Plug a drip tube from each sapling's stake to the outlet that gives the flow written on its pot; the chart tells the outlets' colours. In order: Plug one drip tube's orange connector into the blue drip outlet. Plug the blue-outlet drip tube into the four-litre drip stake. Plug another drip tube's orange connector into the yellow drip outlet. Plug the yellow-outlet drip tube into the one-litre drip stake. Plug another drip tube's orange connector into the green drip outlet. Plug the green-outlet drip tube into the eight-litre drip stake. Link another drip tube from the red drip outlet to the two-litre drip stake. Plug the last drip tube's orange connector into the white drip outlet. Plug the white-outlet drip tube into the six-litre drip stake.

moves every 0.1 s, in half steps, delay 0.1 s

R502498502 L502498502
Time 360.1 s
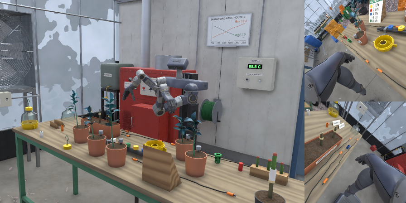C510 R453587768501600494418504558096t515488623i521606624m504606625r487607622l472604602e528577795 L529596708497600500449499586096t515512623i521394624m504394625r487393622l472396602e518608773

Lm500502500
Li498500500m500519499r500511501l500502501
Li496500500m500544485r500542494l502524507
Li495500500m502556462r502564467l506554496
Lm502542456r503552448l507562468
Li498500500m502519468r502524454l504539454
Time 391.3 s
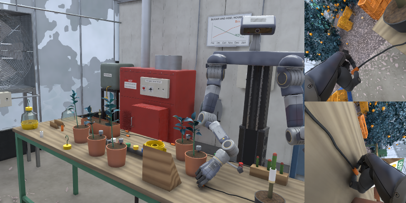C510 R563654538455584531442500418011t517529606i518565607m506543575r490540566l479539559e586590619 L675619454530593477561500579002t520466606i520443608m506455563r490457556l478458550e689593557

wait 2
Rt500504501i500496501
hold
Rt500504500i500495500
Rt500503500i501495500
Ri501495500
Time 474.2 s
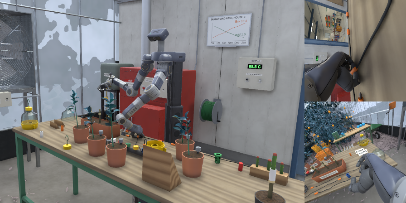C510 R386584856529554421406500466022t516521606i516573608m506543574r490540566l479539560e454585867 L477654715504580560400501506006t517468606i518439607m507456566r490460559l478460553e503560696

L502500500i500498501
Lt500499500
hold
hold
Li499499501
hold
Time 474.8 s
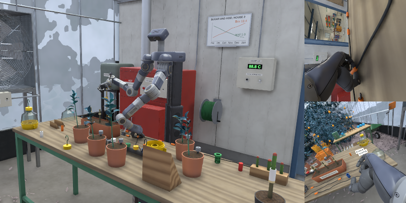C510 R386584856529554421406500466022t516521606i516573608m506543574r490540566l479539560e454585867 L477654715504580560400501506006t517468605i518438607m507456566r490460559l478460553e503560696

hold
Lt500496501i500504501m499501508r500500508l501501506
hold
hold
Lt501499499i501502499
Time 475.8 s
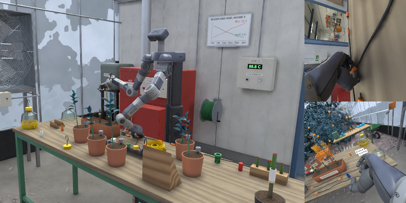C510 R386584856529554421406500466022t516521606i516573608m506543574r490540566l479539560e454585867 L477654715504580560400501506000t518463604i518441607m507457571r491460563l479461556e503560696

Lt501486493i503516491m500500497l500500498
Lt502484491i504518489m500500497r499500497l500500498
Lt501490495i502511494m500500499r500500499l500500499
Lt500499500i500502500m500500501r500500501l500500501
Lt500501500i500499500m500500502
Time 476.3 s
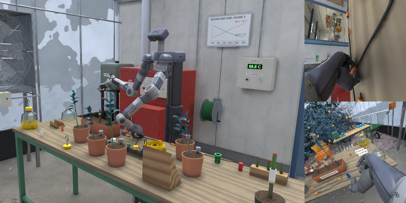C510 R386584856529554421406500466022t516521606i516573608m506543574r490540566l479539560e454585867 L477654715504580560400501506000t518464605i518441607m507457567r491460560l479461554e503560696

Lt501502501i500497500
Lt501502499
hold
hold
Li500498501
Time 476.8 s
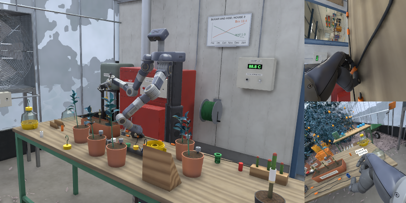C510 R386584856529554421406500466022t516521606i516573608m506543574r490540566l479539560e454585867 L477654716504580560400501506005t518467605i518439607m507457569r491460562l479461555e503560696

Li499498501
hold
hold
hold
L504500499
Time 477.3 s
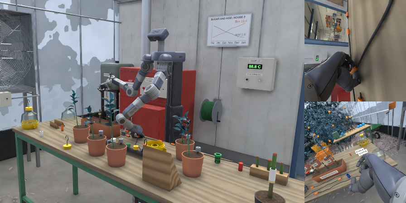C510 R386584856529554421406500466022t516521606i516573608m506543574r490540566l479539560e454585867 L477654715504580560400501506005t518467605i518438607m507457569r491460562l479461555e503560696

hold
Li500498501
hold
hold
Lt499497502i500503501m500500505r499500505l500500504
L502500500i500504501
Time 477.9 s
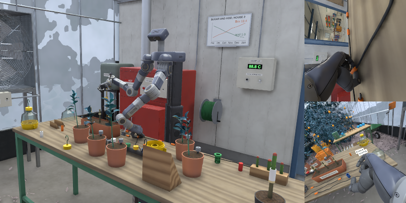C510 R386584856529554421406500466022t516521606i516573608m506543574r490540566l479539560e454585867 L477654715504580560400501506005t518467605i518437607m507457569r491460562l479461555e503560696

Lt499497501l500500504
Lt500499499i500502499
Lt502491494i502510494m500499498r500499498l500499499
Lt503483489i504517489m500500497r500500497l501500497
Lt503482489i504518489m500500497l501499497
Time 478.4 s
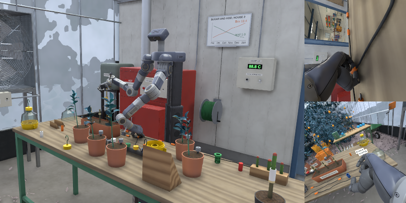C510 R386584856529554421406500466022t516521606i516573608m506543574r490540566l479539560e454585867 L477654715504580560400501506001t518464605i518440607m507456572r490460565l478461559e503560696

Lt501486493i503515492m500500497r500500497l501499497
Lt501491496i502510495m500500497r500500497
Lt500493497i501509496m500500497l500500498
Lt501491496i502511495m500500497r500500497l500500498
Lt500494498i501506497m500500499r500500499l500500499
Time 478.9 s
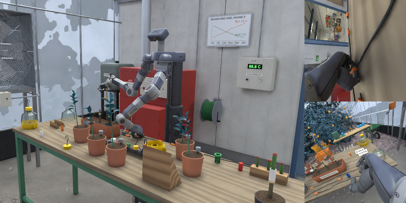C510 R386584856529554421406500466022t516521606i516573608m506543574r490540566l479539560e454585867 L477654715504580560400501506000t518464605i518441607m507457568r490460561l479460555e503560696

Lt500499500i500501500m500500501r500500501l500500501
Lt500501500i500499500m500500502
Lt500503501i500497500
hold
hold
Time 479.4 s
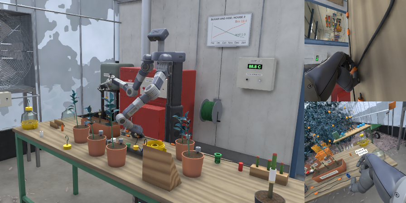C510 R386584856529554421406500466022t516521606i516573608m506543574r490540566l479539560e454585867 L477654715504580560400501506004t518466605i518439607m507457568r490460562l478460555e503560696

Lt501501500
hold
hold
Lt501500499
hold
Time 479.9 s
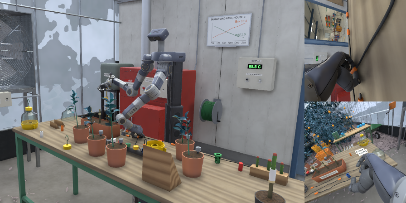C510 R386584856529554421406500466022t516521606i516573608m506543574r490540566l479539560e454585867 L477654715504580560400501506005t518467605i518438607m507456569r490460562l478460555e503560696

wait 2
Lt499500500
hold
Li499499500
Li499499501
Lt500497502i500503501m500500506r500500504l501501504
hold
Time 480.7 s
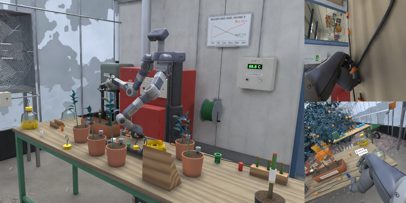C510 R386584856529554421406500466022t516521606i516573608m506543574r490540566l479539560e454585867 L477654715504580560400501506005t518466604i518438607m507457569r490460562l478460556e503560696

Li500504501
Lt500499499i500502499
Lt501490494i502510494m500500498r500499498l500500498
Lt503482489i504517489m500500497r500500497
Lt503482489i504518489m500500497l501500497
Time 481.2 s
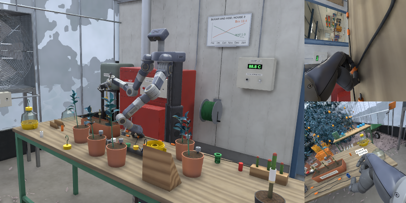C510 R386584856529554421406500466022t516521606i516573608m506543574r490540566l479539560e454585867 L477654715504580560400501506000t518464605i518440607m507457573r490459565l479461558e503560696

Lt502484492i503517491m500500497r500500497l501499497
Lt501489495i503513494m500500497r500500497
Lt501492497i502510496m500500497l500500498
Lt501490495i500512494m500500497r500500497l500500498
Lt502487493i499514492m500500497l500500498
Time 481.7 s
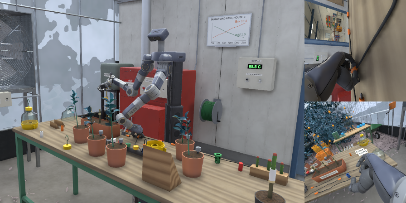C510 R386584857529554421406500466022t516521606i516573608m506543574r490540566l479539560e454585867 L477653716504580560400501506000t518463605i521440607m507457568r490460561l479460554e503560696

Li502515491m500500497r500499497l500499498
Lt502488493i502514492m500500497l500499498
Lt503486492i499515491m500500497r500499498
Lt502488494i502514492m500499498r500499498
Lt501490495i502511494m500499498l500499499
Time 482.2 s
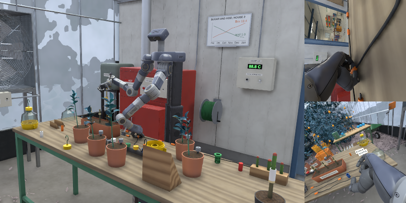C510 R386584856529554421406500466022t516521606i516573608m506543574r490540566l479539560e454585867 L477654715504580560400501506000t518463604i518440607m507456564r490459557l478459552e503560696

L502486500t501486492i503516491m500499499r499499499
L502466500498498500500t502483490i504518489r499498499
L502444500496496497500
L502426500495494497500t501488494i502514492m500499499r500499499l500499499
L500414492490490500500t501490495i502512493
